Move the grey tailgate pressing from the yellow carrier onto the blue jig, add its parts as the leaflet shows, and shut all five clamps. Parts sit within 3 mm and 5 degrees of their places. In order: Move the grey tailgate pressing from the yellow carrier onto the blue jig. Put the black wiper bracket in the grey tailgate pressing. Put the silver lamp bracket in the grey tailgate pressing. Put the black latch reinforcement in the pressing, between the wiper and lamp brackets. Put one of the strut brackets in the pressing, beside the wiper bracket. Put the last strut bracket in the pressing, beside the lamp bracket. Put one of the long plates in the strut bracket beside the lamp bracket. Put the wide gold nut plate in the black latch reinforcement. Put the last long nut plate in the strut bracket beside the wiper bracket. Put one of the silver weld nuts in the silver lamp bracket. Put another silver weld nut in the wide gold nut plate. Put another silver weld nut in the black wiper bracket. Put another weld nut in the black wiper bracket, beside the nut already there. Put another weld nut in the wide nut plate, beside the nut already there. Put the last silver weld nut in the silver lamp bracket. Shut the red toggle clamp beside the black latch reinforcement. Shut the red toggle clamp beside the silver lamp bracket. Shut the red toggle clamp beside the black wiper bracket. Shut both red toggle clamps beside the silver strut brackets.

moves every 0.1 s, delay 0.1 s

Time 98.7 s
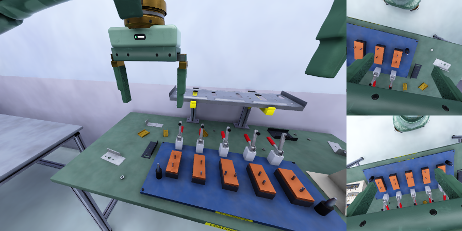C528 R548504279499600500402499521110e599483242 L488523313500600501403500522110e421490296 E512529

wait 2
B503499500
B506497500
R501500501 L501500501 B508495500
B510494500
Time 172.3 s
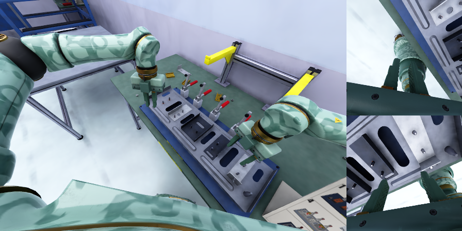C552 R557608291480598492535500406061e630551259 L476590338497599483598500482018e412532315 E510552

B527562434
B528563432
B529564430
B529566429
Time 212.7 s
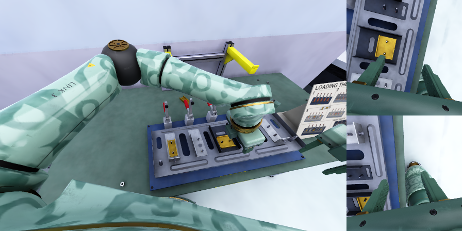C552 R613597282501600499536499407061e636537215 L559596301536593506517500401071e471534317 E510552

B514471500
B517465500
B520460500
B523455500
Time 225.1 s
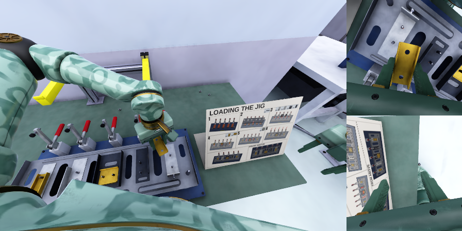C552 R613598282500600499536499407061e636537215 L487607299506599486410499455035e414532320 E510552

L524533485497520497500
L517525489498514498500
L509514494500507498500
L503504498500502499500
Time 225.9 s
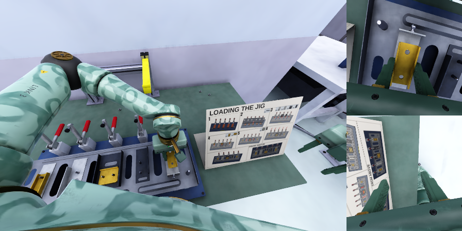C552 R613598282500600499536499407061e636537215 L497620293505598482402502481035e429542323 E510552

L500510499500500499500
L500510500
L500508500
L500507499
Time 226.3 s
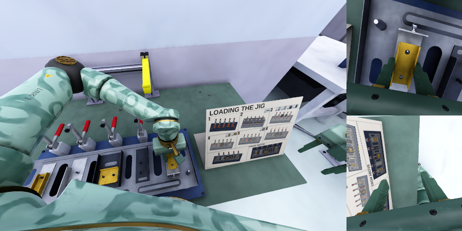C552 R613598282500600499536499407061e636537215 L497625293506598481402503482035e429545323 E510552

L500508499
L500509500
L500508500
L500507500
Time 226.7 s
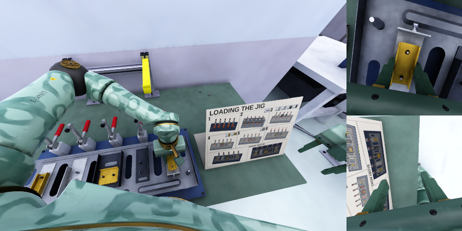C552 R613598282500600499536499407061e637537215 L497629293506598481402503482035e430548323 E510552

L500505500
hold
L500500500
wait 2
L501501500499500500513
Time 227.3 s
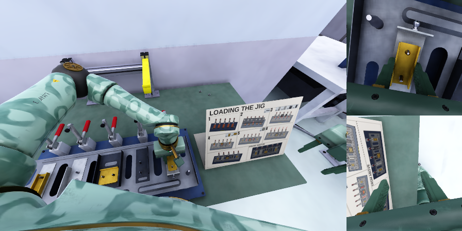C552 R613598282500600499536499407061e636537215 L497631293506598481402503482035e430549323 E510552

hold
L500500499
hold
L499497500
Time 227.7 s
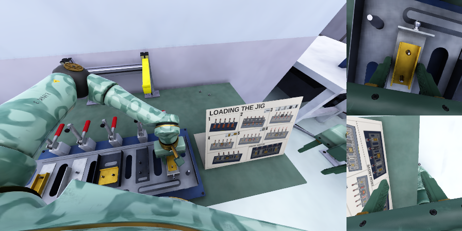C552 R613598282500600499536499407061e636537215 L497631293506598481402502482048e430549323 E510552

L499491501
L499484503
L498476505
L495470508501496500500
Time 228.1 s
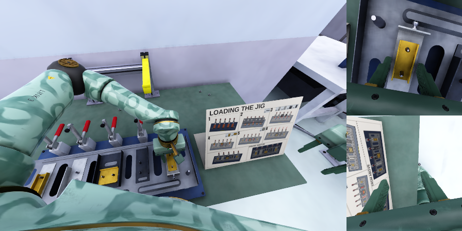C552 R613598282500600499536499407061e636537215 L496626294506598481402502482048e429546323 E510552

L488466513502489502500
L481464519502482504488
L475464524502476505500
L470466529503473505500
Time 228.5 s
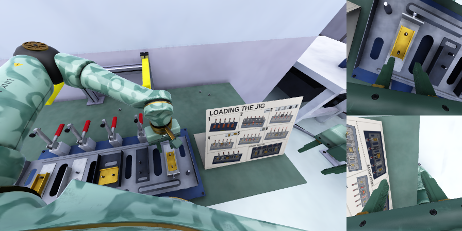C552 R613598282500600499536499407061e636537215 L490610301506599485407500462036e421536322 E510552

L467469531504470505500
L465474532504468505500
L464478534504466504500
L463482536505465504500
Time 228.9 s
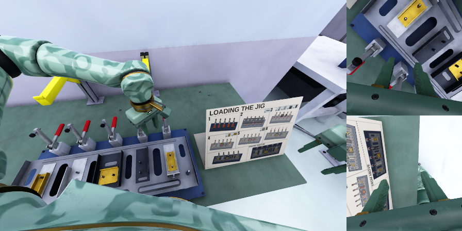C552 R613598282500600499536499407061e636537215 L476598315505600493435498424036e405528316 E510552

L461487537505464503500
L461493537505463502500
L461498537506463501500
L461503537506463501500
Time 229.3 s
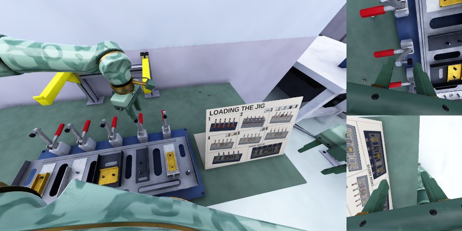C552 R613598282500600499536499407061e636537215 L459593331504600502484503401036e392526307 E510552

L462508536506462500500
L463514535506462498500
L463518535507463497500
L464523534507464497500
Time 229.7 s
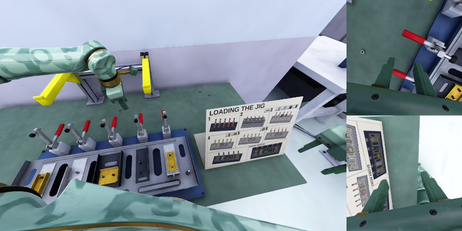C552 R613598282500600499536499407061e636537215 L443597346502599512540510409036e384530300 E510552

L465527533507464496500
L466530532507464495500
L468533531507465494500
L470536529507467494500
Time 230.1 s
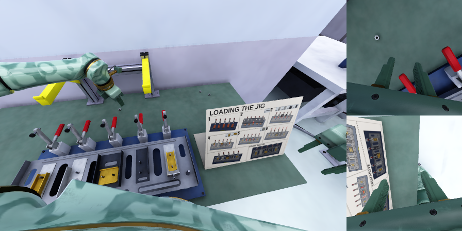C552 R613598282500600499536499407061e636537215 L428609360500598522582513444036e381537298 E510552

L471538527507469493500e502517502
L472540526507471493500
L473541525506474493500
L477538522505478494500
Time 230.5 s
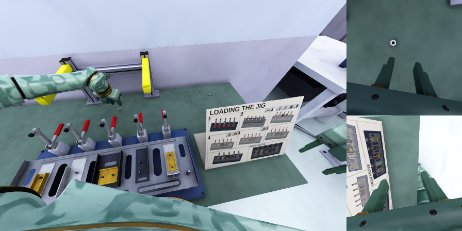C552 R613597282500600499536499407061e636537215 L416625372498596529599506487036e382544298 E510552

L482531516505484496500
L489520510504490498500
L495509504502496499500
L498503500
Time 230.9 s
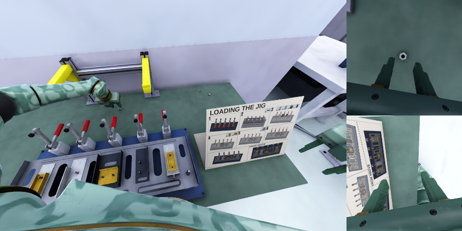C552 R613597282500600499536499407061e636537215 L409636378497594534600500508036e386552300 E510552

hold
hold
L499509503
L499519505
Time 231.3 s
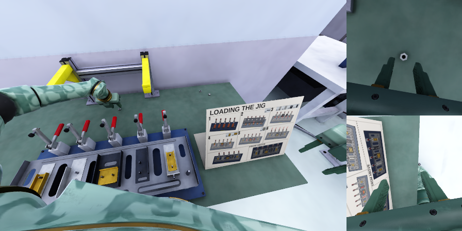C552 R613597282500600499536499407061e636537215 L409637379497594535600500508036e386552300 E510552

L499522506
L499519506
L500514504
L500508503
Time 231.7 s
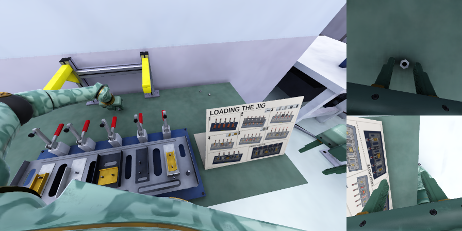C552 R613597282500600499536499407061e636537215 L408645381497594534600500508036e390557303 E510552

L500503502
L500502501
hold
hold
L500502500500500500464
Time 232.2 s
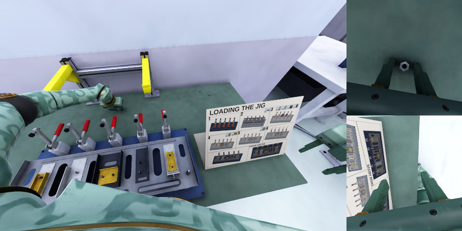C552 R613597282500600499536499407061e636537215 L408647382497594534600500508036e392559304 E510552

hold
hold
hold
hold
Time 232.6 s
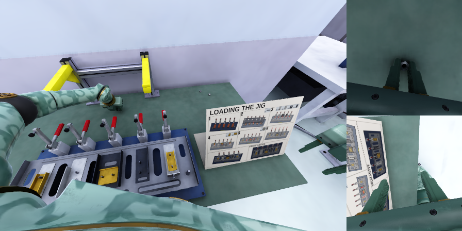C552 R613597282500600499536499407061e636537215 L408647382497594534600501508015e392559304 E510552

hold
L501498499
L501494497
L500488496
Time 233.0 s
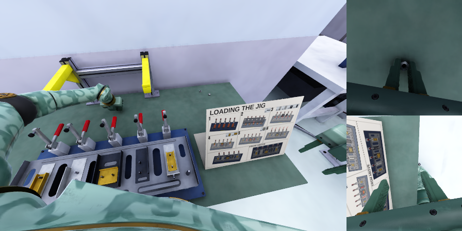C552 R613597282500600499536499407061e636537215 L409646382497594534600500508015e391559304 E510552

L500482493500501500500
L500472487500506500500
L499462481500513500500
L498457474499518499500
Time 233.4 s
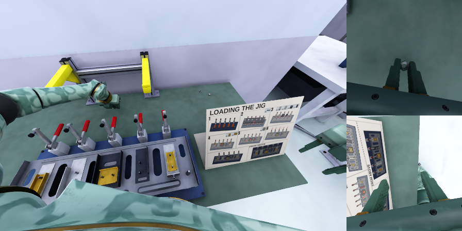C552 R613597282500600499536499407061e636537215 L409636377499594535600501501015e386554300 E510552

L498455469499521499500
L499455466499523500500
L499457464499525500500
L498459462499527499500
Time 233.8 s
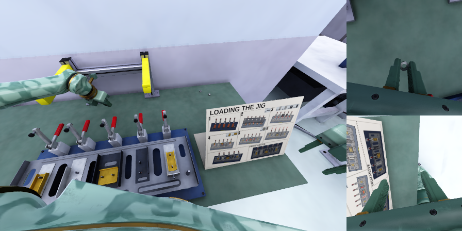C552 R613597282500600499536499407061e636537215 L408617364510594533595501470015e373544287 E510552

L497461459499529499500
L497465455499530500500
L497469452500530499500
L497474449499530499500
